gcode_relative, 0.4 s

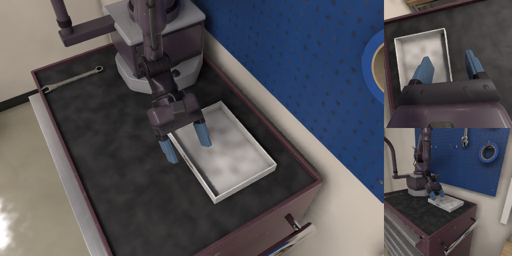R 340 -102 1040, 70 0 -71, 0 -100 0, 68. Camera 690 -290 1614, -54 30 -79, 50 86 -1

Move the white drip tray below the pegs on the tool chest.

G91 G1 X-15.1 Y-15.0 Z55.9 A0.0 B0.0 C0.0 S94.0
